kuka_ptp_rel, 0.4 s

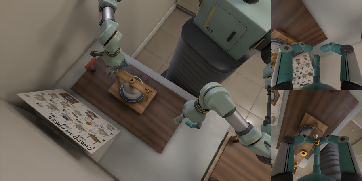R joints 88 41 -82 99 -131 119 0, 513 -214 207, 0 0 -100, -95 -31 0, 11, tips 0 -15 132, 11 6 132, -11 6 131. L joints 75 44 -69 132 -153 127 137, 439 177 200, 29 -3 -96, -16 98 -8, 24, tips 0 20 132, 18 -11 132, -17 -10 132. Torso joints 435. Base. Camera 705 174 1031, -22 -27 -94, -78 63 0

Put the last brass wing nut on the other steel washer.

R: PTP_REL {A1 -1.56, A2 0.89, A3 1.06, A4 1.58, A5 -0.92, A6 -2.15, A7 1.58}
R: GRIP(0.0)
L: GRIP(24.6)
